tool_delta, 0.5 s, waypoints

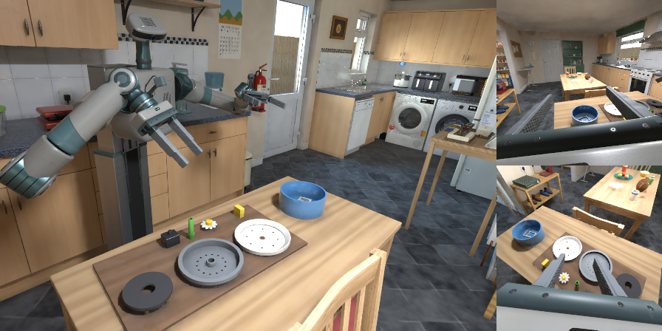R -144 294 763, 69 70 -17, -33 10 -94, 68. L 116 234 1299, 50 7 -86, -85 -13 -51, 128. Base. Camera 583, 2 38 93, 100 -6 0

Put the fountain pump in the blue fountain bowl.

R347543572463463537500 L500501500500500500500 B500500500
